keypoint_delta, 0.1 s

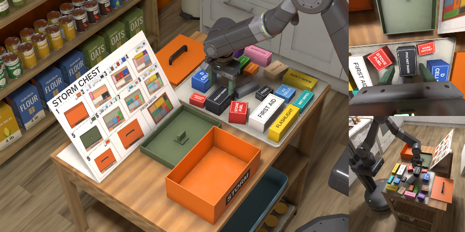R 113 1125 1241, 0 100 0, -80 0 61, 66. Camera 1215, -3 71 70, 100 4 0

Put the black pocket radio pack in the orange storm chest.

R498509501
